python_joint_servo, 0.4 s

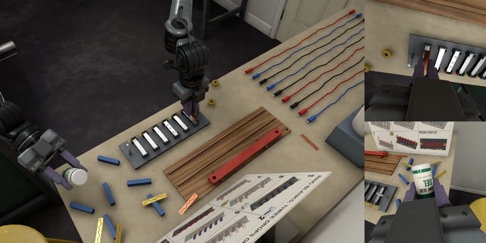R joints -22 49 -30 98 3 3 32, 374 -271 110, 73 43 -53, 51 -86 0, 38. L joints -15 4 -33 98 32 -82 9, 283 99 60, 0 0 -100, 15 -99 0, 11. Torso joints 757. Base. Camera 747 -177 710, -53 28 -80, 47 88 0
right.servo_j([-0.388, 0.857, -0.528, 1.709, 0.057, 0.050, 0.560])
right.gripper.move(0.038)
left.servo_j([-0.269, 0.073, -0.568, 1.712, 0.562, -1.424, 0.156])
left.gripper.move(0.011)
torso.move(0.757)
base.move(0.000, 0.000, 0.000)

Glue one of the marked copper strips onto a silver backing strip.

right.gripper.move(0.030)
left.servo_j([-0.272, 0.031, -0.542, 1.654, 0.607, -1.366, 0.080])
left.gripper.move(0.000)
